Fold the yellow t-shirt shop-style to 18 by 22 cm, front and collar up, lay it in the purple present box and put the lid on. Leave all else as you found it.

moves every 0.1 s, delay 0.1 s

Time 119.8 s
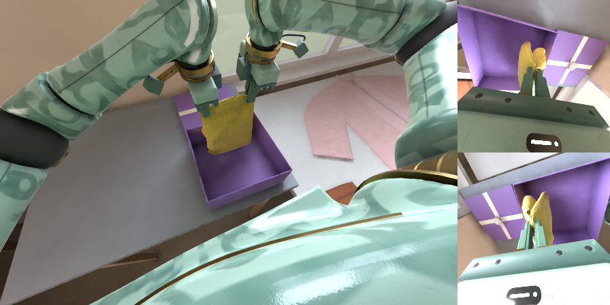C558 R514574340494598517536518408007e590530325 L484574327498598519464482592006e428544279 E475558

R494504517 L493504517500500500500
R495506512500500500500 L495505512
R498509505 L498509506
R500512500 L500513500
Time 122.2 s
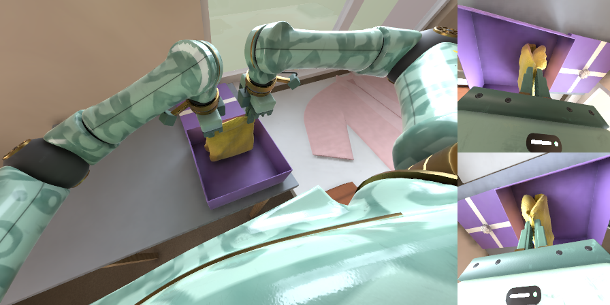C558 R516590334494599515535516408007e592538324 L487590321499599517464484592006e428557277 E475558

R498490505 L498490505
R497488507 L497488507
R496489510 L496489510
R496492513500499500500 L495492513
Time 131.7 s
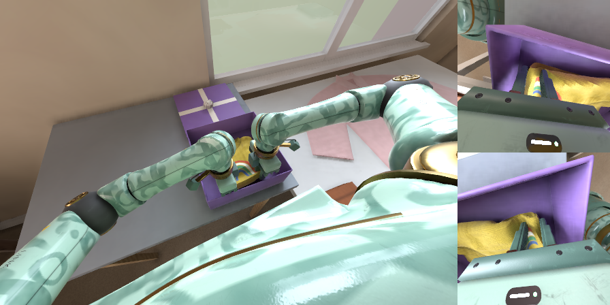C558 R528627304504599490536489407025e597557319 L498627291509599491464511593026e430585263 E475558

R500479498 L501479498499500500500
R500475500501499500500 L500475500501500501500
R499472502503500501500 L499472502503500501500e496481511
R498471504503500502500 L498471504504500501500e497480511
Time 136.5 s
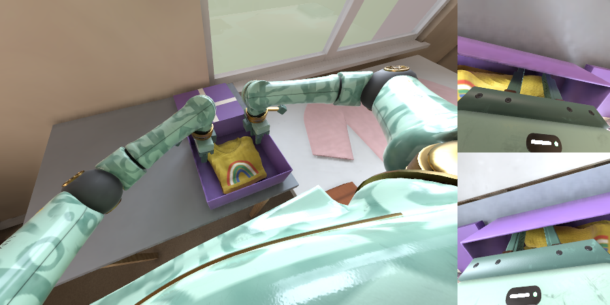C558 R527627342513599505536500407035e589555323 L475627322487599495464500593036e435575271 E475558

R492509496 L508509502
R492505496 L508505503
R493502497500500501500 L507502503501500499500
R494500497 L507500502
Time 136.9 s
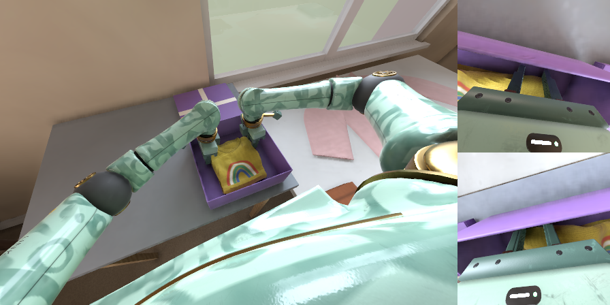C558 R524631341513599505536500407035e586558324 L478631324487599495464500593036e439576271 E475558

R495499498 L505500501501500499500
R497499499500500501500
R499500499 L501499500
hold
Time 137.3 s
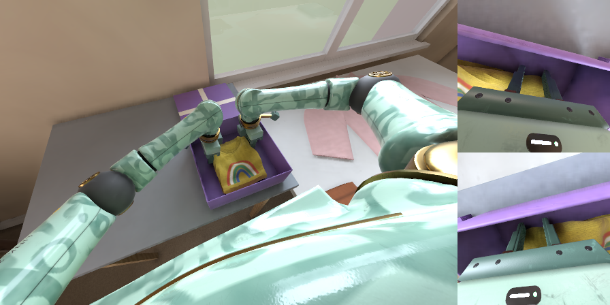C558 R522631341511599505536501407035e585558324 L480631324488599496464500593036e441576271 E475558

hold
hold
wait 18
R503499501500500499500 L497499498
R506498502 L495498497
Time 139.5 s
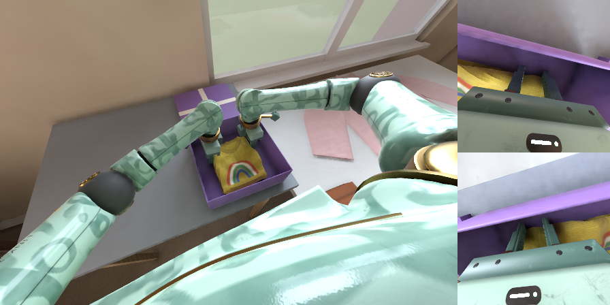C558 R522631341511599505536501407035e586558324 L480631324488599496464500593036e441576271 E475558

R508495502500500499500 L492497497499500501500
R509491502500500499500 L492493497
R507484502 L493485497
R505477502 L494477497
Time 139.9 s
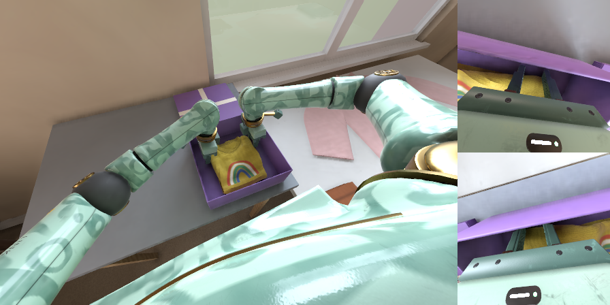C558 R525629342513599505536500407035e588557324 L477629323488599495464500593036e438576270 E475558

R503473501 L496472497
R503471500499500501500 L498470498500500499500
R503469498499500502500 L499470497500500497500
R503469495499500503500 L500470495501500497500
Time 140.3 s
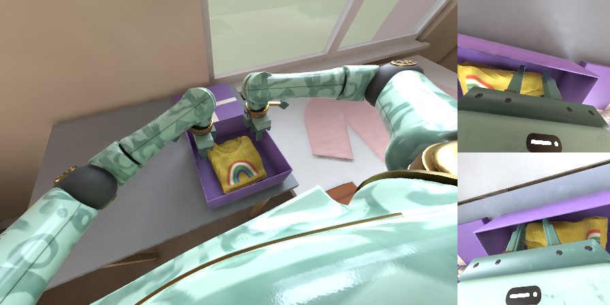C558 R527618342512599505536500407035e591551324 L476618322488599496464500593036e433571272 E475558

R503472494498501503500 L500472493501500497500
R503475494498501503500 L501475492501500497500
R505479494499500503500 L499479490500500497500e488491500
R506482494499500503500 L497482488500500497500
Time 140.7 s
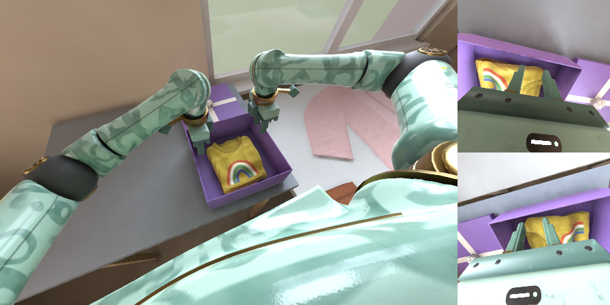C558 R529606340507600503536500407035e595545322 L476606320493600498464500593036e426565274 E475558

R508485493499500502500 L494485484501500498500
R509486492499500502500 L492486479501500498500
R510488491499500502500 L490488476500500497500
R510491491499500502500 L489491475
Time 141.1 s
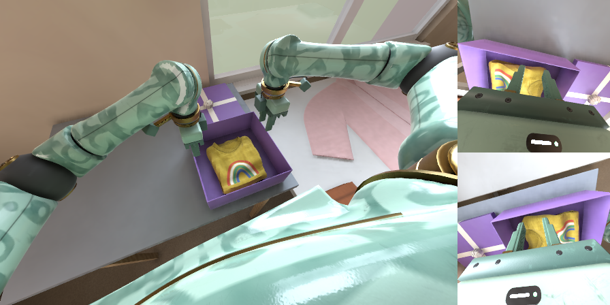C558 R532599337504600502536500407035e601542319 L473599313497600499464499593036e418561272 E475558

R509494493499500502500 L490494477500500498500
R508496494 L492496481
R505497495499500501500 L494498487
R503498497 L496499492
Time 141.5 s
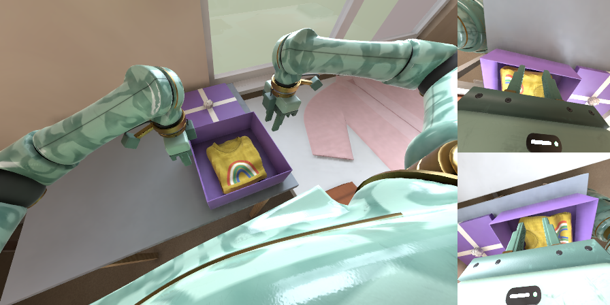C558 R536596334501600500536500407035e606541315 L469596303500600500464500593036e409560268 E475558

R502499499 L498499496
hold
L500500499
L500500499
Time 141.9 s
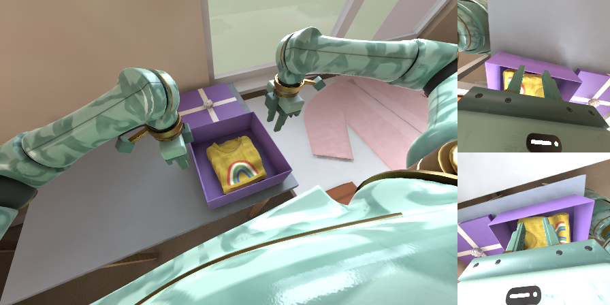C558 R537596334500600500536500407035e607540314 L468596301500600500464500593036e407559267 E475558

R500500499500500500540
R499500499500501500540 L500499500500500499500e500505498
R498500499500502500540
R497500498500504500524 L499499499
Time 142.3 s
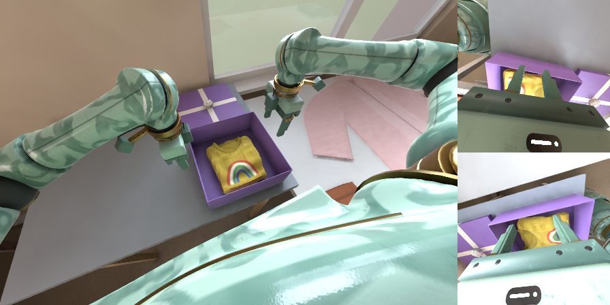C558 R537596334500600500535500406076e607540314 L468596301501600500464501593036e407560267 E475558

R496499497500506500500 L499499499501500499500
R494499496500508500500 L498499499
R493500495500510500500 L498499498501500499500
R492500494500513500500 L497498498501500498500
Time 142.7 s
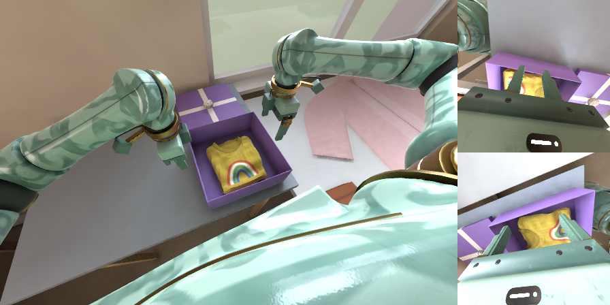C558 R535596332500600499525499403100e606540316 L467596301502600501464500593036e406561266 E475558

R491500493500514500500 L497498498
R489500493500515500500 L496498498501500498500
R489500493500517500500 L495498498501500498500
R489500493500517500500 L494497498501500498500
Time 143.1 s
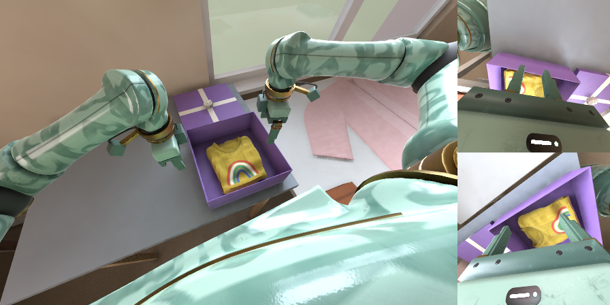C558 R530596330500600499503499400100e603540318 L466595300505600502464500593036e404562264 E475558

R489500493500517500500 L494497497501500498500
R489501492500517500500 L495498497501500498500
R489501492500517500500 L494498497501500498500
R489501493500517500500 L493498497501499498500
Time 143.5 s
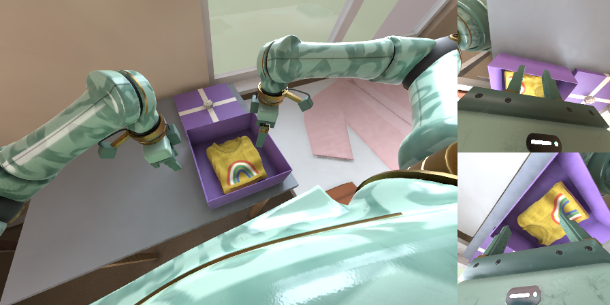C558 R526597326500600500477500403100e599540321 L463594299508600504464499593036e401563262 E475558

R489500493500517500500 L494498496501500498500
R490501492500517500500 L493498496501500498500
R490502492500517500500 L493497497501500498500
R489501493500517500500 L493498497501500498500
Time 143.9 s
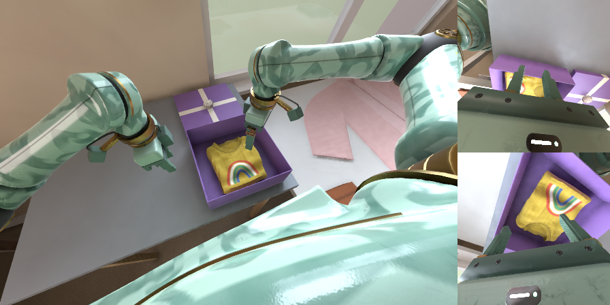C558 R521597323500600500452500412100e594539323 L460593298511599505464499593036e398564258 E475558

R490501493500517500500 L493498496501500497500e494507491
R490503493500516500500 L493498496501500497500e494507490
R490505493501517500500 L492498496501500498500e494505490
R490510493500517500500 L492497496501500497500
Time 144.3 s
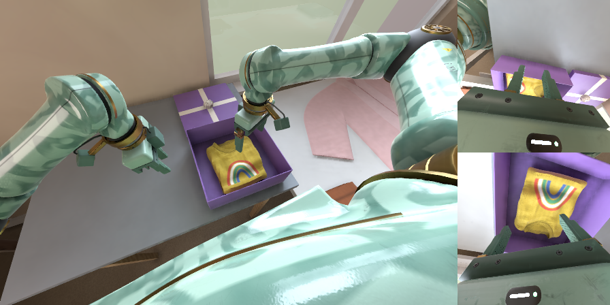C558 R516599321500600500432500427100e590538326 L457593297515599507464499593036e395566254 E475558

R490516493500517500500 L491498495501500497500
R491521493500516500500 L491498496502500497500
R492524494500515500500 L491498496502500497500
R493524494500513500500 L493499496501500497500
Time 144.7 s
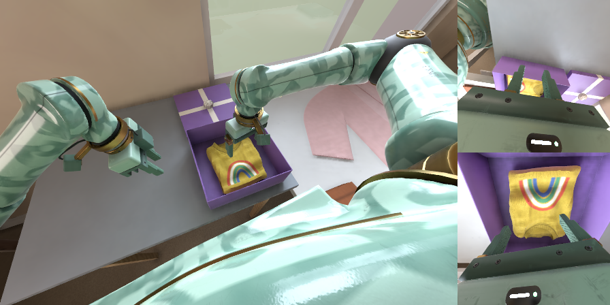C558 R512606318500600500416500446100e584541328 L453592295520598509464498593036e392568249 E475558

R494521495500510501500 L494498497501500497500
R495517497501508501500 L495499497
R496514497501507500500 L496499497501500499500
R497509498500505500500 L497499498
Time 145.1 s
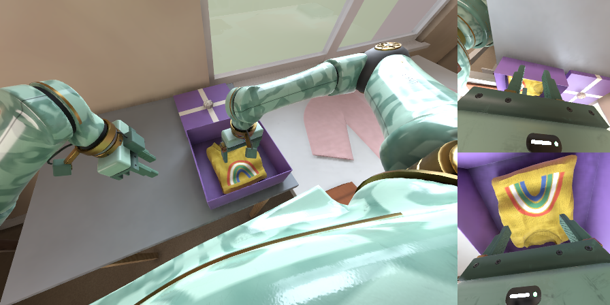C558 R510615316500600500408500460100e581546329 L451591294523597510464499593036e389570245 E475558

R499506498500503500500 L498499499500500499500
hold
hold
hold
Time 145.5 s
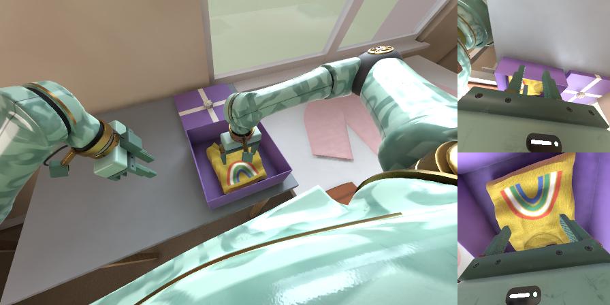C558 R509618315500600500407500464100e579548329 L450591293524596511464499593036e389570244 E475558

R500501500
R500503500
R500505500
R500505500
R500505499
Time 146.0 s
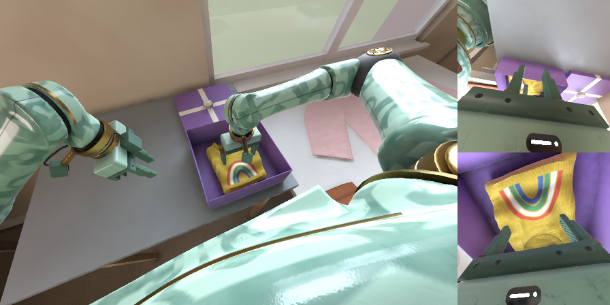C558 R509619316500600500407500464100e579549329 L450591293524596511464499593036e389570244 E475558

R500506499500501500500
R500506500
R500505500
R500505499
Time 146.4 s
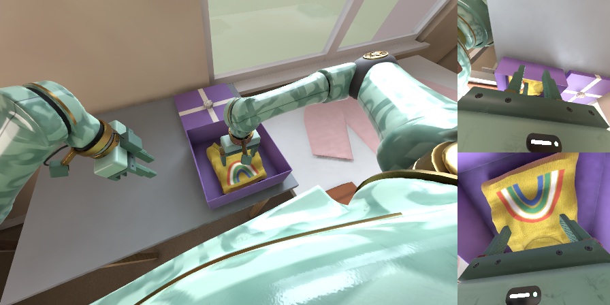C558 R509622315500600500407500464100e579550329 L450591293524597511464499593036e389570244 E475558

R500505499
R500505500
R500505500
R501505500
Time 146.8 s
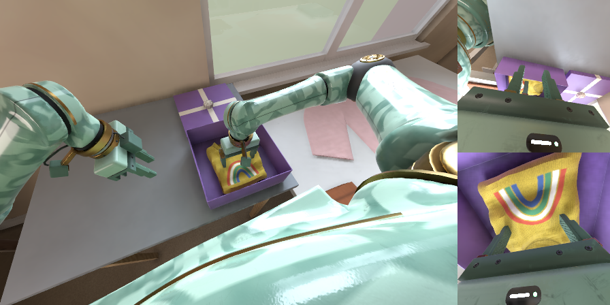C558 R509624315500600500407500464100e578552328 L450591293524596511464499593036e389570244 E475558

R501505500
R500506500
R500506499
R500505499
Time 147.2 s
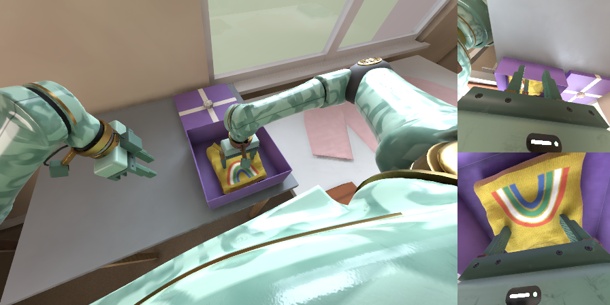C558 R509627316500600500407500464100e578553328 L450591293524597511464499593036e389570244 E475558

R500504500
hold
hold
R500500499
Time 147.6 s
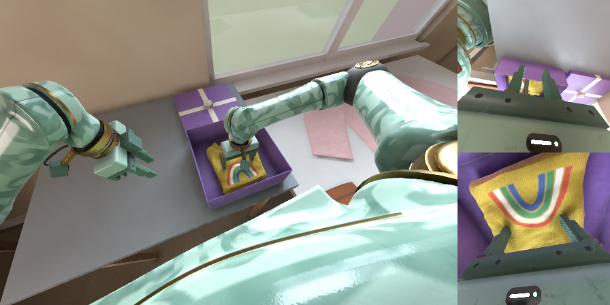C558 R509628315500600500407500464100e578554328 L450591293524596511464499593036e389570244 E475558

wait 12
R500499500500500500492
R500496500
R500491500500500500492
R500485500500500500492
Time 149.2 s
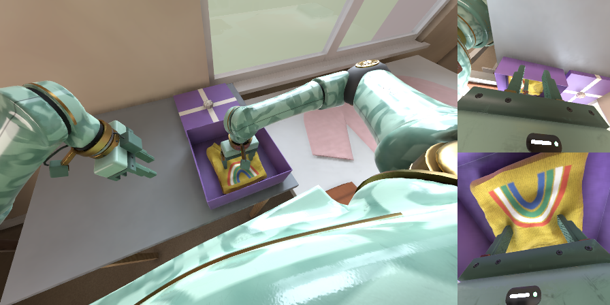C558 R509627315500600500407500464087e578554328 L450591293524596511464499593036e389570244 E475558

R500480501500500500492
R500474501500500500491
R499469503
R496466508501500501500
